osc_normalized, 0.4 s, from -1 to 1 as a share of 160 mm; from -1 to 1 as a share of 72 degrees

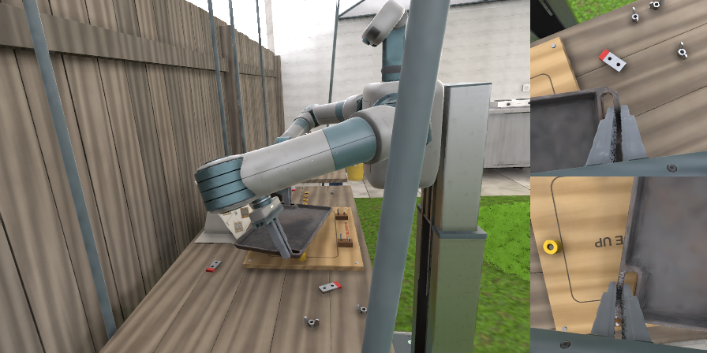R 423 -290 875, 0 1 -100, 26 97 1, 8. L 382 143 879, -38 11 -92, 26 97 0, 8. Base. Camera 253 1014 1372, 19 -94 -27, -98 -18 -8

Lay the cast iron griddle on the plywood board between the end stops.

[0.004, -0.298, -0.006, 0.000, 0.005, 0.098, 1.00, -0.321, -0.361, 0.001, -0.005, -0.004, 0.098, 1.00, 0.000, 0.000, 0.000]
